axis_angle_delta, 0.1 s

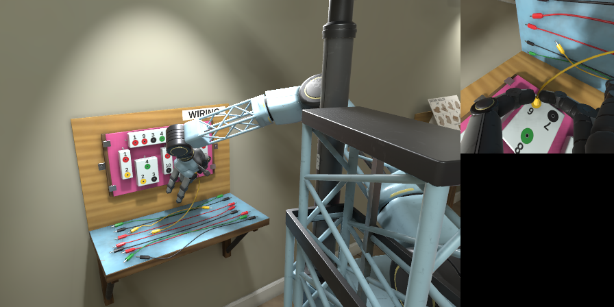R -304 823 901, 25 68 -69, -76 -31 -57, 5, tips 0 -16 158, 30 124 157, 0 13 160, -30 125 157. Base. Camera -377 -357 1342, 17 94 -29, 98 -18 -1

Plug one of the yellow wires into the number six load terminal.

position: -0.1 0.4 -0.1; gripper: 0.0; thumb: 0.0 0.4 0.0; index: 0.0 0.0 0.0; middle: 0.0 -0.5 0.0; ring: 0.0 0.0 0.0
base: 0.0 0.0 0.0
